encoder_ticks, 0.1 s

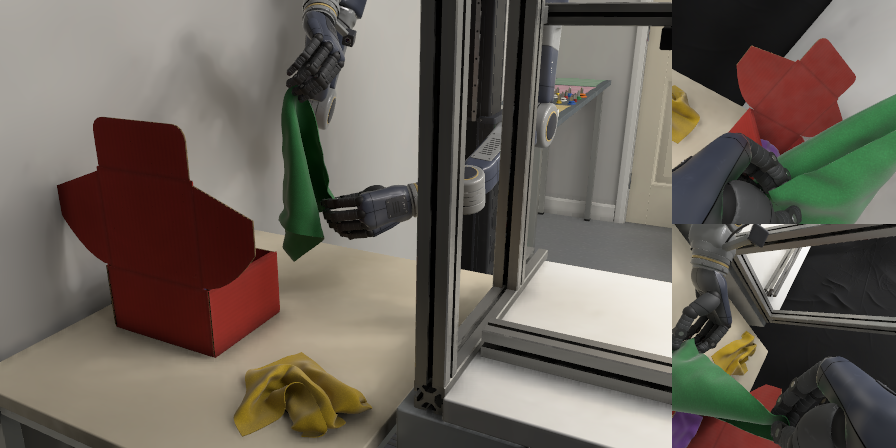R joints 7 30 -31 120 11 -95 -55, 492 -86 373, 63 -34 -70, 34 93 -14, 0, tips 15 44 123, 21 57 125, 4 56 125, -12 51 122, -27 53 109. L joints -54 3 50 72 91 -47 -20, 478 -35 175, 0 -98 -18, -100 0 1, 9, tips 15 -34 124, 21 -59 125, 4 -57 126, -12 -56 122, -28 -58 109. Torso joints 742. Base. Camera 1452 559 549, -81 -49 -34, -51 86 -3
2131,2391,1698,3409,2178,967,1418,0,15,44,123,21,57,125,4,56,125,-12,51,122,-27,53,109,1431,2085,2612,2866,3084,1518,1819,9,15,-34,124,21,-59,125,4,-57,126,-12,-56,122,-28,-58,109,742,0,0,2048

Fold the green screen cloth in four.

2131,2391,1698,3409,2178,967,1418,0,17,50,120,21,50,123,4,54,123,-12,51,122,-27,53,109,1435,2091,2613,2863,3078,1515,1819,0,15,-38,124,21,-54,125,4,-51,126,-12,-51,122,-28,-53,109,742,0,0,2048
